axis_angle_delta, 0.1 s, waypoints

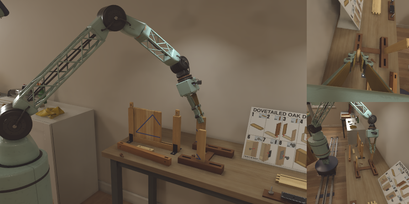R 777 -600 192, -1 -44 -90, -100 1 0, 11. Base. Camera -594 -1089 673, 83 49 -26, 51 -86 0

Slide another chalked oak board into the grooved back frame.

position: 0.0 0.0 0.7; rotation: -0.95 -0.17 0.27 0.9; gripper: 0.0
base: 0.0 0.0 0.0
